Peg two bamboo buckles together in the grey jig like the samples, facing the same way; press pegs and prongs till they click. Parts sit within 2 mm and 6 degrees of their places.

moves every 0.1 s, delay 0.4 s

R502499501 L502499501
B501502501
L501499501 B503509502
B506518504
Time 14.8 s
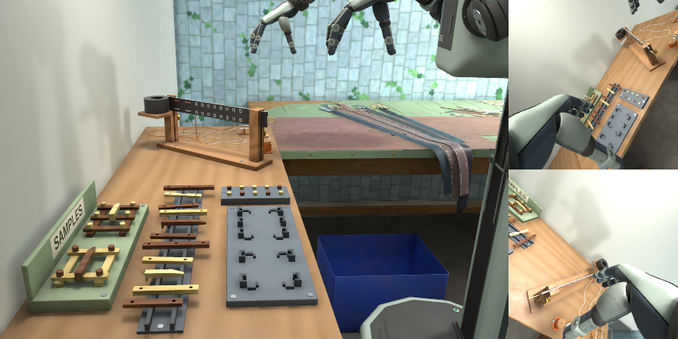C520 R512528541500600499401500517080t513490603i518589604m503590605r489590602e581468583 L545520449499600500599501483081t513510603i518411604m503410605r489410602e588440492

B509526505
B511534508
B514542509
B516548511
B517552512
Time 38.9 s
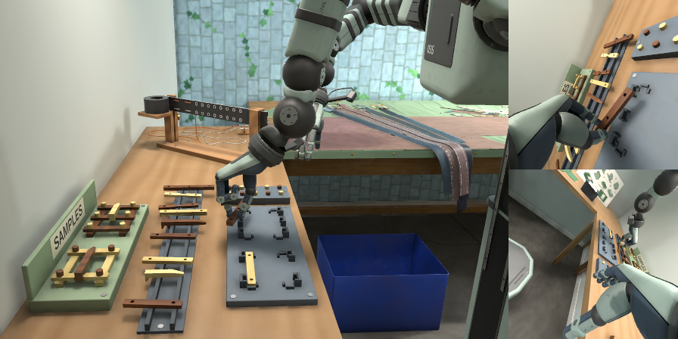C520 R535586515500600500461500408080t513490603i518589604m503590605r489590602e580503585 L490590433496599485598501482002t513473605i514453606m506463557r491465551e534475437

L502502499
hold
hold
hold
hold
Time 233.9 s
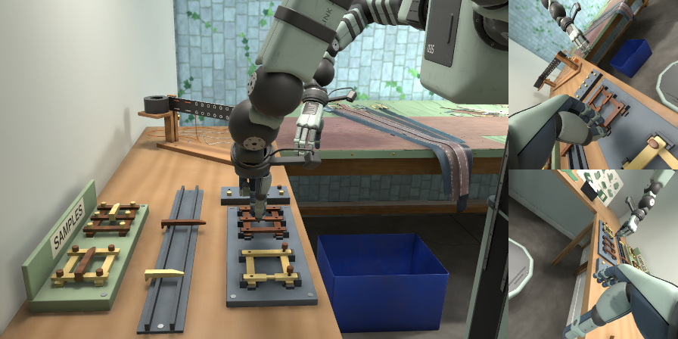C520 R535586514500600500461500408080t513490603i518589604m503590605r489590602e580503585 L500585420500600500503500400001t513469605i520454606m505457605r492465550e529477389

L499509475
L500507487
L500505495500500501500
hold
hold
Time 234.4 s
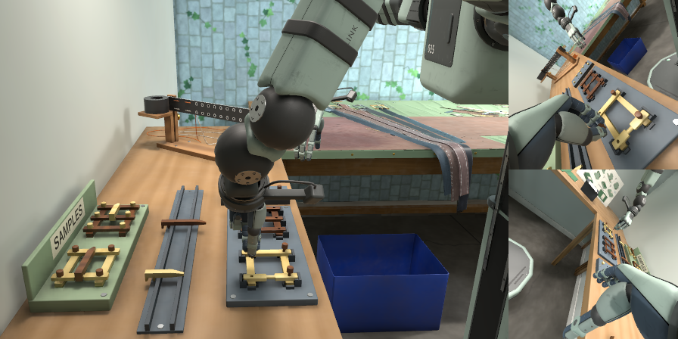C520 R535586514500600500461500408080t513490603i518589604m503590605r489590602e580503585 L497588396500600500504500400001t513469605i520454606m505457605r492465550e532483375

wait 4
Lt500494498
hold
hold
L502500500t500492498i499505499
L503501499
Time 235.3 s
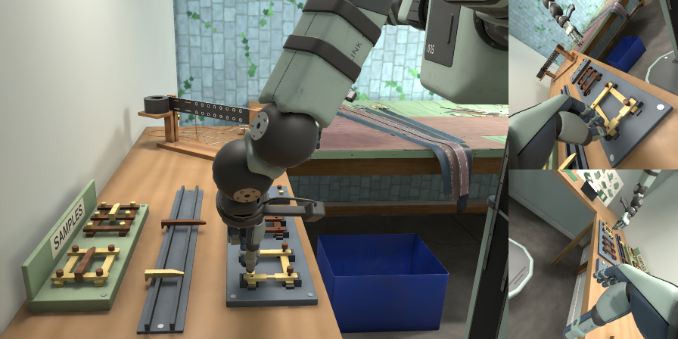C520 R535586514500600500461500408080t513490603i518589604m503590605r489590602e580503585 L497590392499600500504500400001t513469605i520454606m505457605r492465550e532486373

hold
L502501499
L501502500
L501502500
L501501500
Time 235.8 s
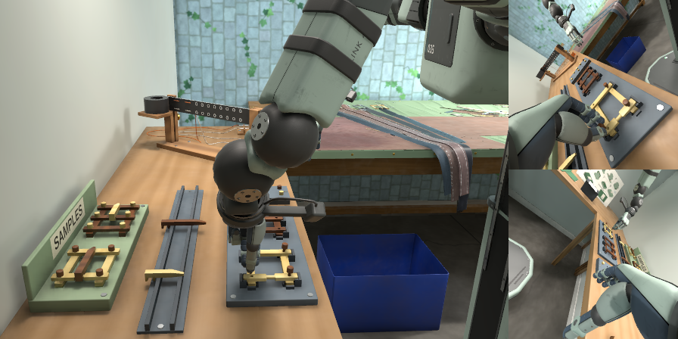C520 R535586514500600500461500408080t513490603i518589604m503590605r489590602e580503585 L497590392499600500504500400001t513469605i521454607m505457605r492465550e532486373

L501501500
hold
L501501499
hold
hold
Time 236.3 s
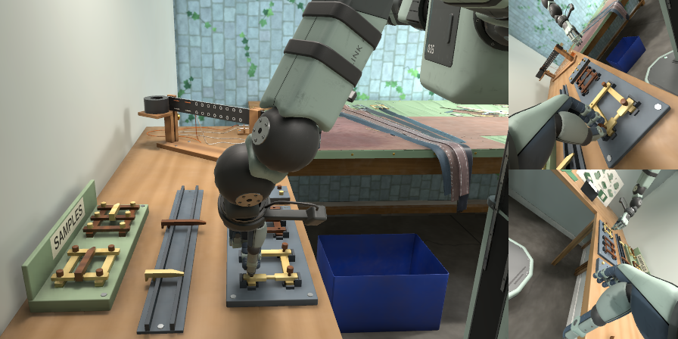C520 R535586514500600500461500408080t513490603i518589604m503590605r489590602e580503585 L497591392499600500504500400001t513469605i521454607m505457605r492465550e532487373

L501500500t501492497
Li498506497r500500499
Lt501491497
Lt501488496i498508497m500504498
Lt501486495i498509497m499505498r500499499
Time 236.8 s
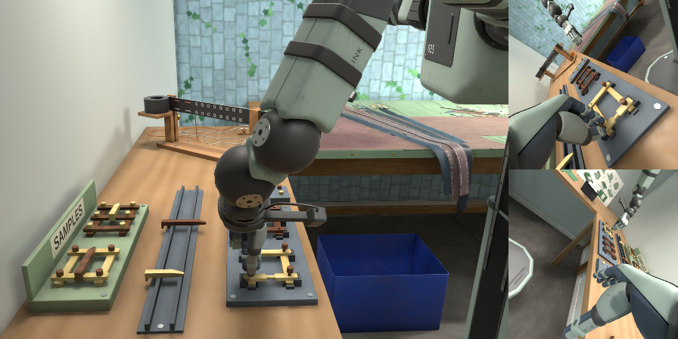C520 R535586514500600500461500408080t513490603i518589604m503590605r489590602e580503585 L497592392499600500504500400001t512469605i521454607m505457605r492465550e531487373

L501500499t501488496i498508497m499504498r500499498
hold
L501500499
L501501499
hold
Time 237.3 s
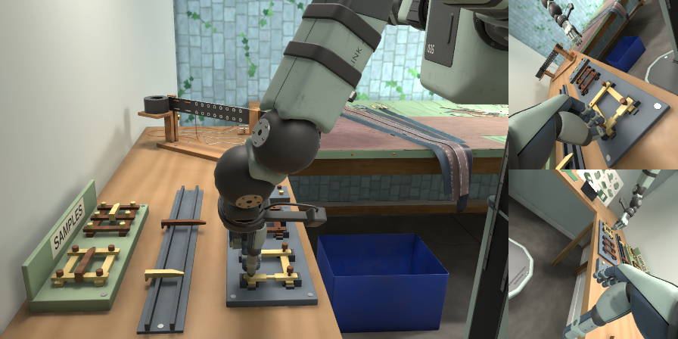C520 R535586514500600500461500408080t513490603i518589604m503590605r489590602e580503585 L497592392499600500504500400000t512467604i521453606m505458604r492465549e531487373

Lt502490496i497509497
Lt502489496m500503499
Lt502487495i497510496m500504498
hold
Lt502487495i497511496
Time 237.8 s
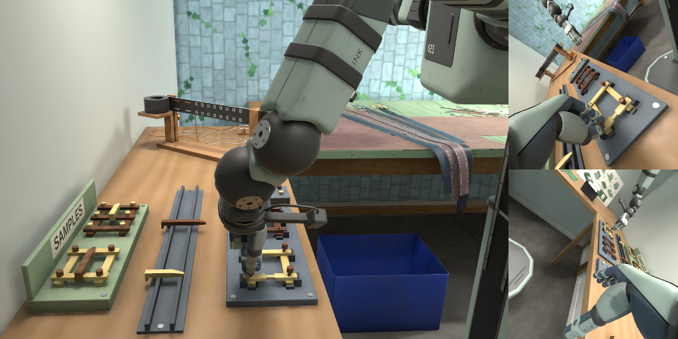C520 R535586514500600500461500408080t513490603i518589604m503590605r489590602e580503585 L497592392499600500504500400000t512465604i521453606m504460603r492464547e531488373

L501501500
L502502500t501491496i498505498m500504498
L502503500t501491496i498505498
L501502500t502490495m500505497
L501501500i498506497
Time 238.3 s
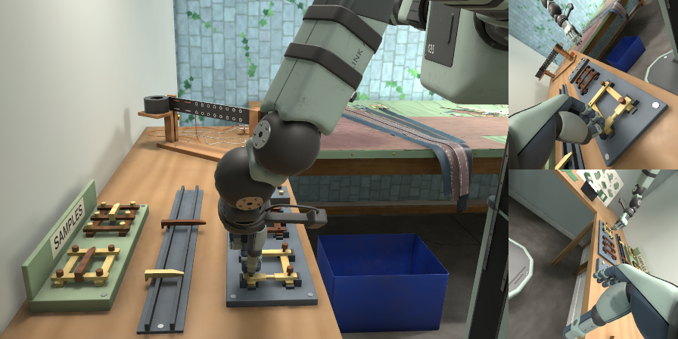C520 R535586514500600500461500408080t513490603i518589604m503590605r489590602e580503585 L497592391499600500504500400000t513462603i520458605m504459604r492464547e531488373

L501501500
L501500499
hold
Lt501497499i499503499m500502499r500499498
Lt500502501i499501500m501499501r500500499
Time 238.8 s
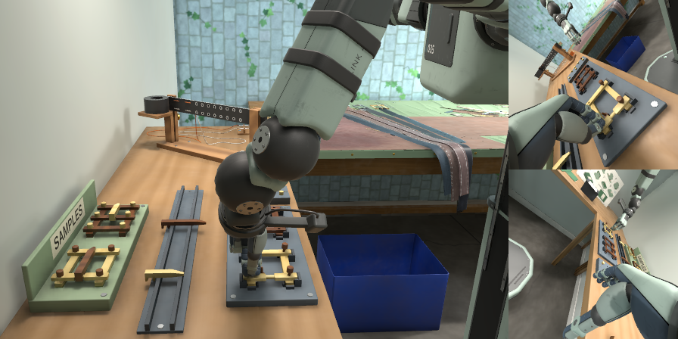C520 R535586514500600500461500408080t513490603i518589604m503590605r489590602e580503585 L498594391499600500504500400000t513461602i520458605m505459604r492464547e531489373

Li499500500m500499501r500501501
Li500501500r500501503
Li500501500r500501504
hold
L501500500
L501501500
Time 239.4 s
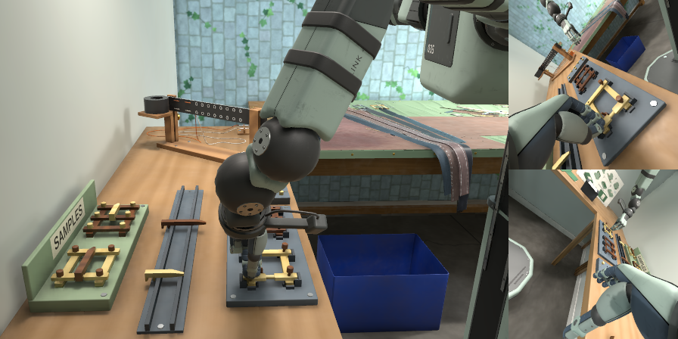C520 R535586514500600500461500408080t513490603i518589604m503590605r489590602e580503585 L498594391499600500504500400000t513463603i520457605m505458605r492464546e531489373

hold
hold
L501501500
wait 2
L501500500
L501498500
L501494500
L501489500
L502487500
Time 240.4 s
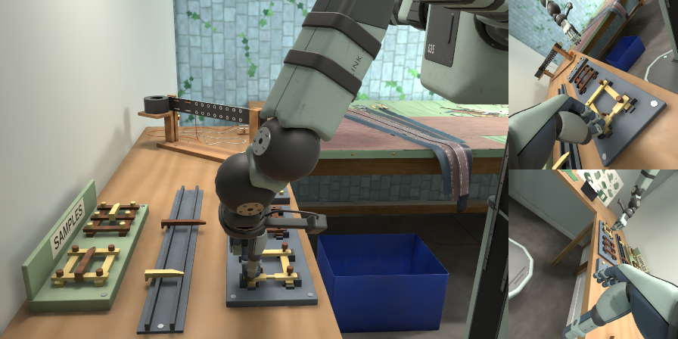C520 R535586514500600500461500408080t513490603i518589604m503590605r489590602e580503585 L498594391499600500504500400000t513464604i520458605m505458605r492465550e531489373

L502487500
L501489500
L501492500
L501496499t500499499
hold
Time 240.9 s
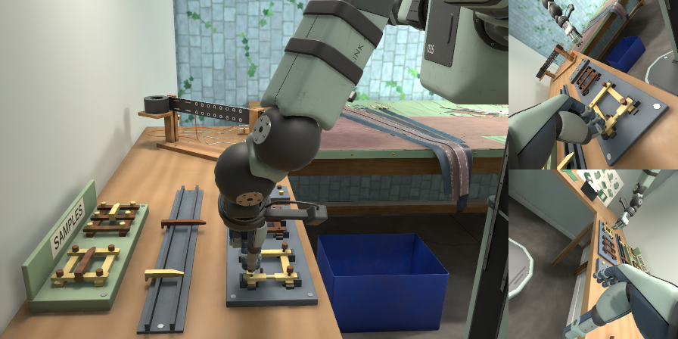C520 R535586514500600500461500408080t513490603i518589604m503590605r489590602e580503585 L498590391499600500504500400000t513464604i520457605m505458605r492465550e532486373

hold
L501499500m500501500
Li499502499
Lt499500500i499500500m500501499
Lt499508502i501490502m500504496r500500501
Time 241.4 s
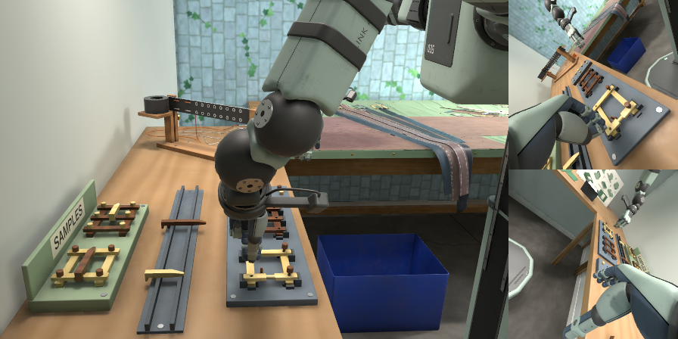C520 R535586514500600500461500408080t513490603i518589604m503590605r489590602e580503585 L498587391499600500504500400000t513464603i520457605m505458605r492465550e533483373

Lt499522504i500474503m499510481r500501502
Lt498535502i496462500m500508467r500501503
Lt500536499i494466497m500500465r500501504
Lt501525497i494477496m501495478
Lt502515497i496490497r500500502
Lt501507498
hold
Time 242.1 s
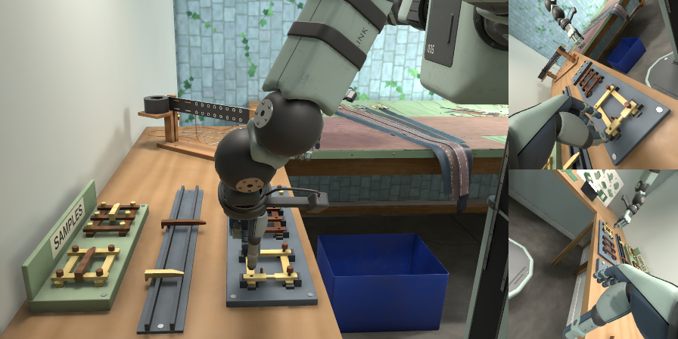C520 R535586514500600500461500408080t513490603i518589604m503590605r489590602e580503585 L498587391499600500504500400020t512483607i520434608m504469585r492466552e533483373

hold
hold
hold
hold
Lt500494501i500501500
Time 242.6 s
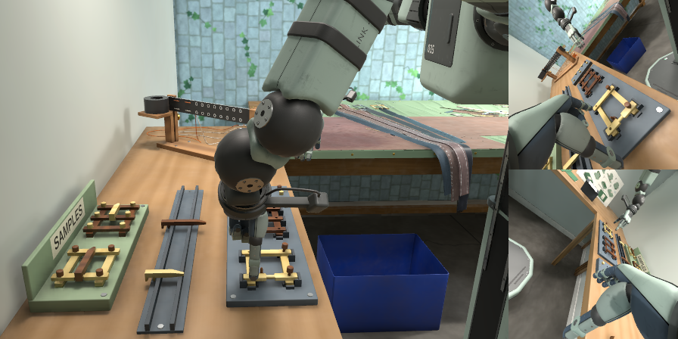C520 R535586514500600500461500408080t513490603i518589604m503590605r489590602e580503585 L498587391499600500504500400059t513510603i513413604m505464563r492466555e533483373

L501499500499499500500t500491501i500504501
L501499501499497501500t499489501i499507501
L502500501499493502500t499489501i499508500
L503500502498489502500t500489500i500507499
L503500502497485503500t500489500
L503500502496484504500t500490500i500505499
L503500503496483504500t500490500i500507500
L503500503496483504500t500491500i500509500
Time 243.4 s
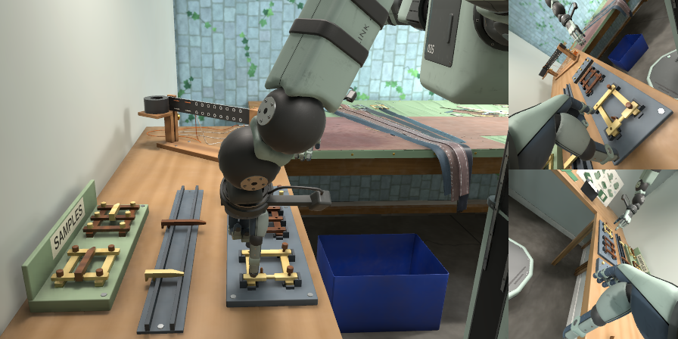C520 R535586514500600500461500408080t513490603i518589604m503590605r489590602e580503585 L498587392498600499509499400044t512499605i513422607m505464563r492466555e533482373

L503500502496483504500t500492500i500510500
L503500502496483503500t500491500i500511500
L502500503496483504500t500497500i500511500
L503500503496483504500t500496500i500506500
L503500503496483504500t500499499
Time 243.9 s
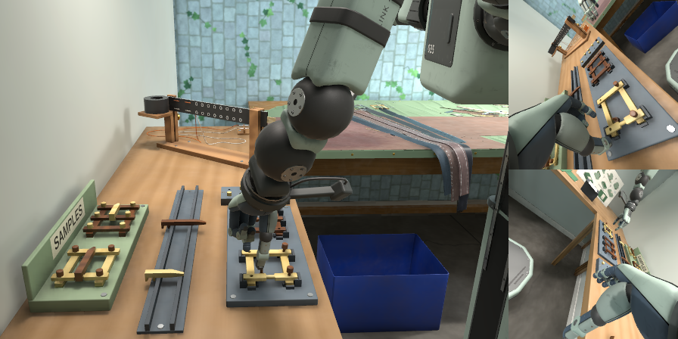C520 R535586514500600500461500408080t513490603i518589604m503590605r489590602e580503585 L498587393493599491538495408023t512484605i513433606m505464563r492466555e535476375

L502500502496483504500t500494498i500506498m500500498r500500499
L502500502496483504500t500498500i500502500m500500499r500500501
L503500503496483504500t500497500i500504499r500500499
L503500503496482504500t500497499i500504499m500500498r500500498
L502500503496483504500t500501500i500499500m500500501r500500501
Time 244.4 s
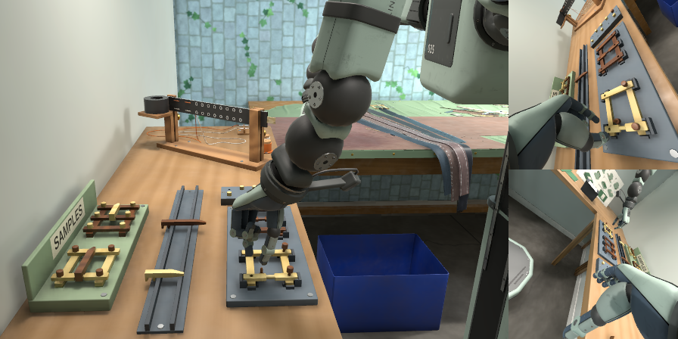C520 R535586514500600500461500408080t513490603i518589604m503590605r489590602e580503585 L499588394490598481565492425009t513476605i513445606m505464563r492466555e535472378

L502500503496483504500r500500501
L503501502496483504500
L502501502497483504500
L502501503497483503500
L502501503496483503500
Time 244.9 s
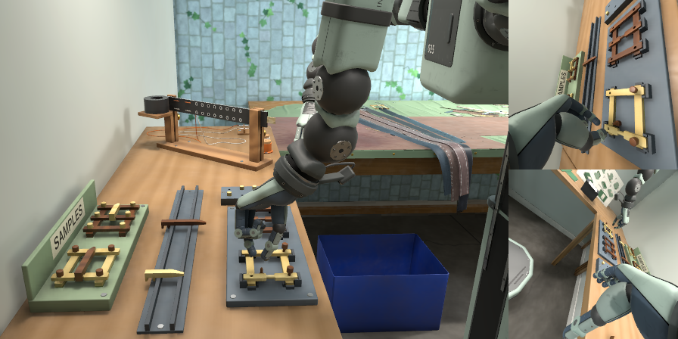C520 R535586514500600500461500408080t513490603i518589604m503590605r489590602e580503585 L500588395491595471586493450002t513472603i513450604m505464561r492466554e532471386

L502502502496483504500
L502505501497486504500
L502507500498489503500
L501506499499493501500
L501504498499496501500
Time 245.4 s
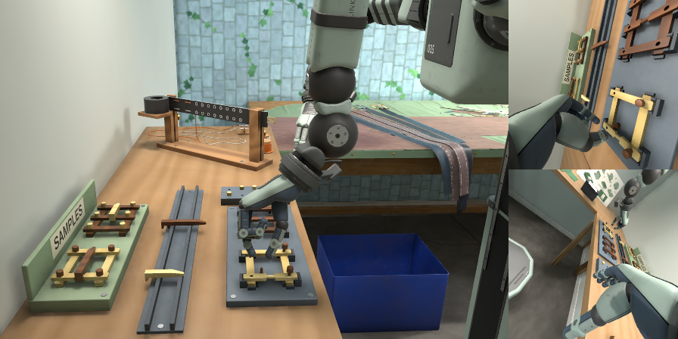C520 R535586514500600500461500408080t513490603i518589604m503590605r489590602e580503585 L501589396495593463598497479006t513474604i513447605m505464563r492466555e528473402

hold
L501501499
hold
hold
hold
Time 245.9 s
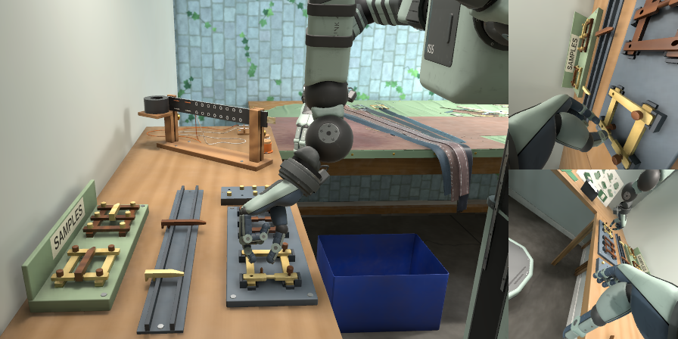C520 R535586514500600500461500408080t513490603i518589604m503590605r489590602e580503585 L501591397498591459600501496006t513474604i513447605m505464563r492466555e526480412

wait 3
L501501498
L501504498501500499500
L502506498
L502506498
L501506499
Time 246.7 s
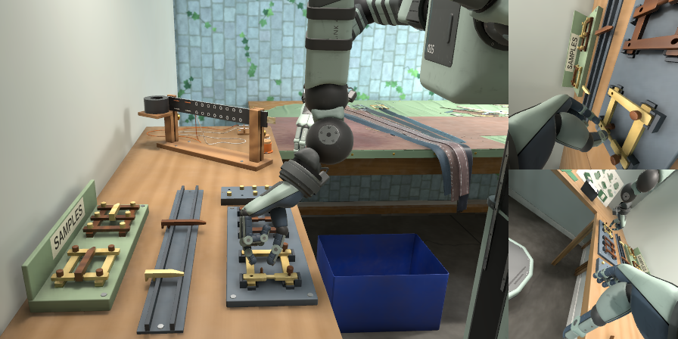C520 R535586514500600500461500408080t513490603i518589604m503590605r489590602e580503585 L501592397498591458600501497006t513474604i513447605m505464563r492466555e525480413

L501504499
hold
hold
hold
L501500500t500498500i500502500
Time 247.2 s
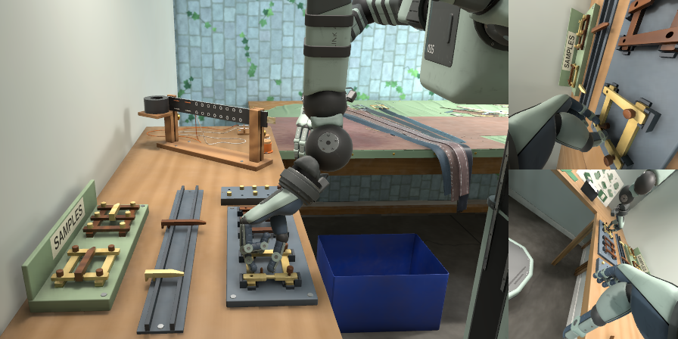C520 R535586514500600500461500408080t513490603i518589604m503590605r489590602e580503585 L501595396499591459600500497006t513474604i513447605m505464563r492466555e525483412

L501500500500501500500t500496500i500504500
hold
L501500499500501500500t500496500i500504500
Lt500496500i500504500
Li501504500
Lt500496500i501505500
Lt500499500i500502500
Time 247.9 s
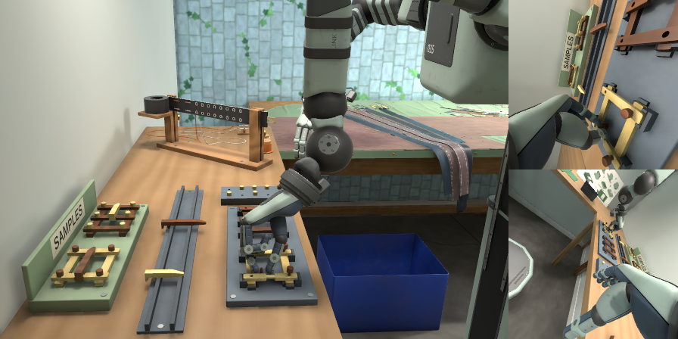C520 R535586514500600500461500408080t513490603i518589604m503590605r489590602e580503585 L501595396498591459600500495001t513471604i513451605m505464563r492466555e524483412

Lt501496498i501505498m500500498r500500499
Lt501495498m500500497r500500497
Lt501493498i501506498
Lm500500497
Lr500500498
